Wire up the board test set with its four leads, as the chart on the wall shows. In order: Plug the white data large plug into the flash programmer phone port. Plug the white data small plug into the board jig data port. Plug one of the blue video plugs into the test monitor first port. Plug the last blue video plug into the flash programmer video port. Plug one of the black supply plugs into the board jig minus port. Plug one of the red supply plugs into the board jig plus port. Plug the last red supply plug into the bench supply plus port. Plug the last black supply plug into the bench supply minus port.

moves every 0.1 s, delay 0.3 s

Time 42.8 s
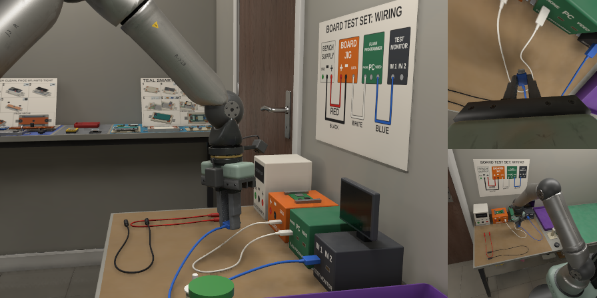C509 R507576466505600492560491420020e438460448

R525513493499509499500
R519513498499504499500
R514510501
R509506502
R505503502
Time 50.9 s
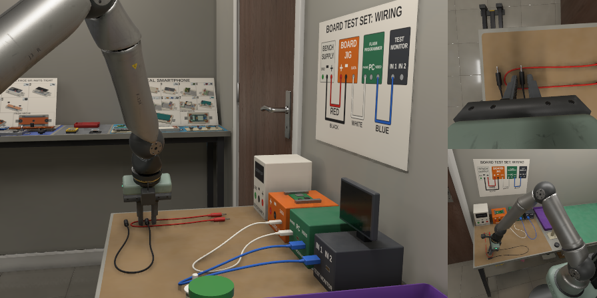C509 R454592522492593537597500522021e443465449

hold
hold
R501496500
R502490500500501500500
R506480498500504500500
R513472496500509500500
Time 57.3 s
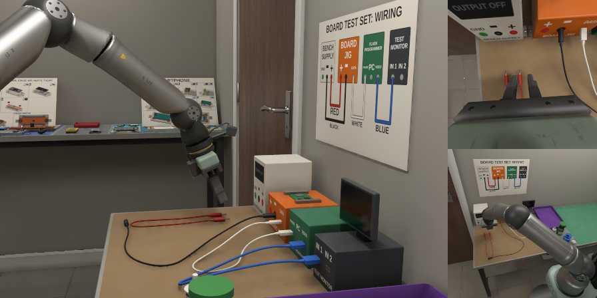C509 R500579526537593508522500402022e414475481

R499501500
hold
R500500500
hold
hold
R500506500
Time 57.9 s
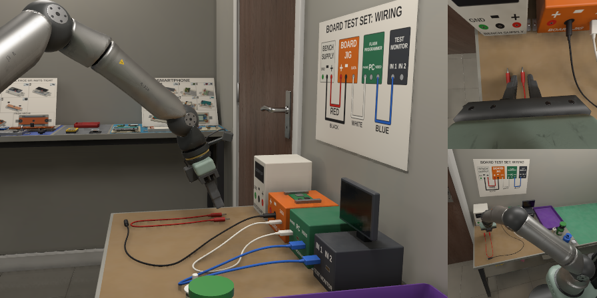C509 R498582527537593508522500403022e414477482

R499512500500501500500
R499514500
R499513500500501500500
R500512499
R500511500
R500509500
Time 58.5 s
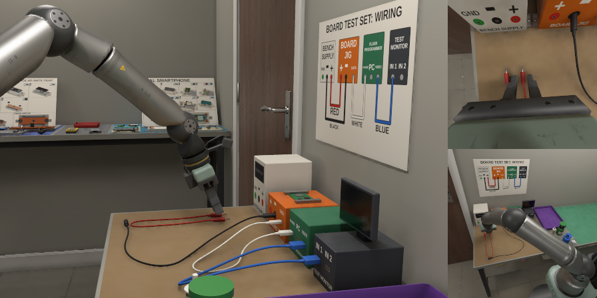C509 R498587527537593508521500402022e414479483

R500507500
hold
hold
R500501500500500500478
hold
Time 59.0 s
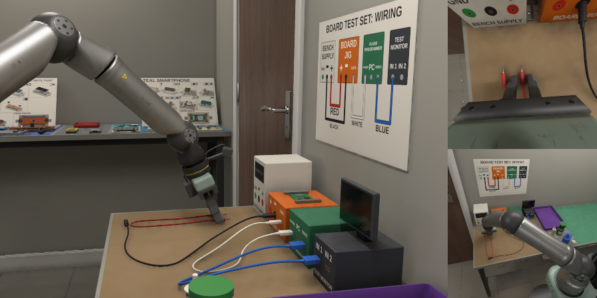C509 R498592527537593508521500402022e415482484

hold
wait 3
R500497500
R501491500
R503481498
R506473495
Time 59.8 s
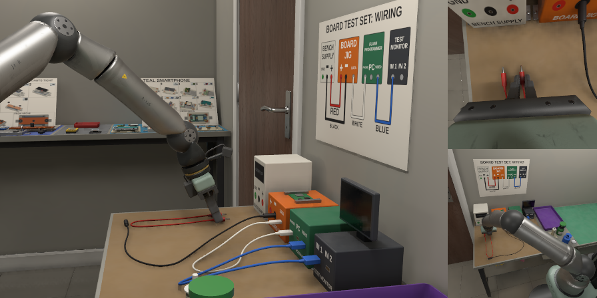C509 R498592527537593508521500402010e415482485

R512470490
R519474485500501501500
R527485479500502501500
R532496476500502500500
R530506481500502500500
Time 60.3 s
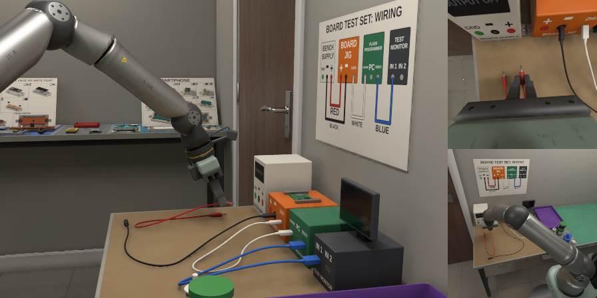C509 R502580524537593508521500402010e415476481

R524511489
R518512496
R514510501
R510506502
R505503501
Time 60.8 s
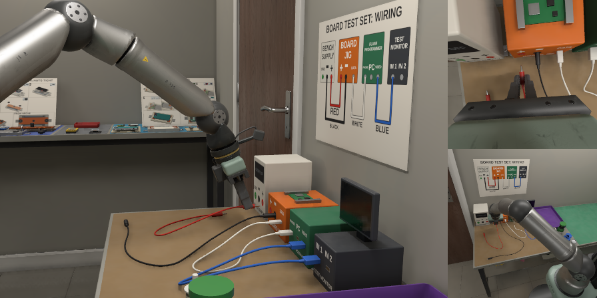C509 R517580514536593506518500402010e426477476

hold
R501500500
hold
hold
hold
R502500500500500499500
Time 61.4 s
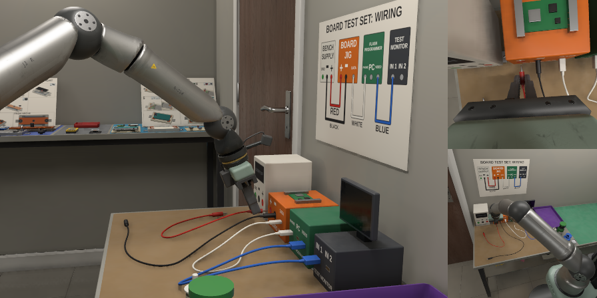C509 R521583515536593507518500402010e430481476

R504500500
R505500501500500499500
R505500501
R506500501
R508500501
R510500502
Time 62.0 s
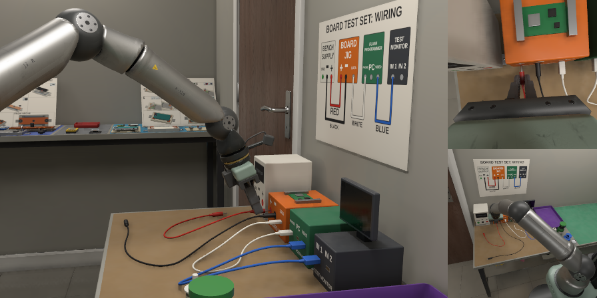C509 R523583515538592507518500402010e430482477

R511500502
R511500502
R513500502
R510500502
R509500502
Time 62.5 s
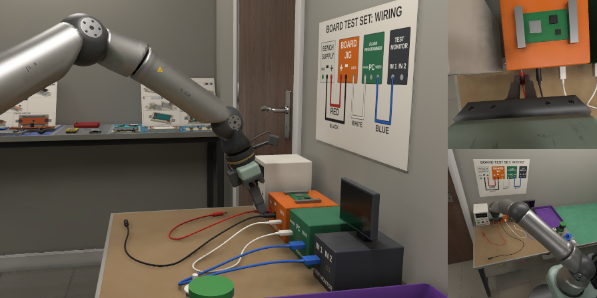C509 R525583515536593506517500402010e433484477

R506500501
R502500500
R501500500
R500500500
hold
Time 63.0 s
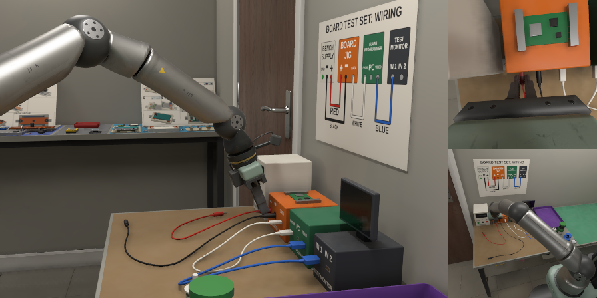C509 R526583516536593506518500402010e434485476

hold
R500500499500500500512
hold
hold
hold
R499498500
